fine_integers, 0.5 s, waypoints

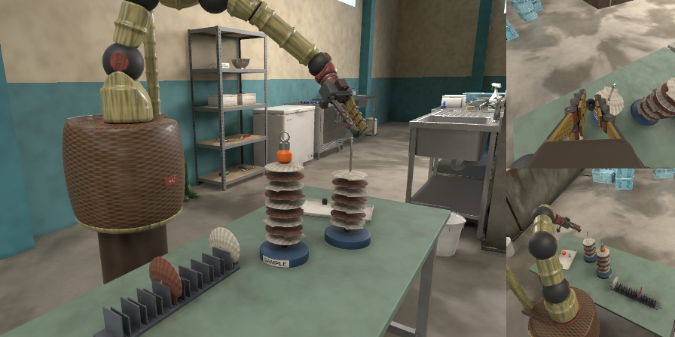R 732 267 343, 58 -41 -71, -58 -82 0, 18. Base. Camera 986 -879 490, -46 85 -24, 88 47 -2
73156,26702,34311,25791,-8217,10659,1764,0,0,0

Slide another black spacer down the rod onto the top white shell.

73511,19706,37143,25155,-9198,10341,855,3,-2,-2
